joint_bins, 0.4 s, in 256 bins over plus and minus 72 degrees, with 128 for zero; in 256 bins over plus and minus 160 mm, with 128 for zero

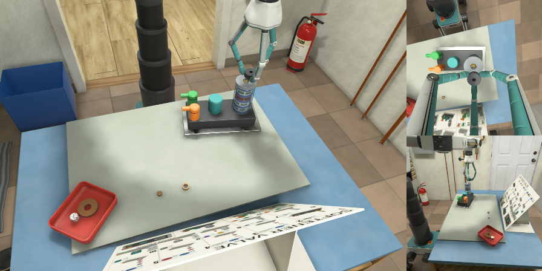R joints 87 -1 -93 69 -92 86 -159, 496 183 1008, 0 0 -100, 66 75 0, 27, tips 0 -20 198, 17 10 199, -18 10 199. Torso joints 463. Base. Camera 1054 -147 1484, -61 23 -76, 30 95 5

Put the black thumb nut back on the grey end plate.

127 128 127 132 127 126 130 19 128 128 128 128 128 128 128 128 128 128 128 128 128
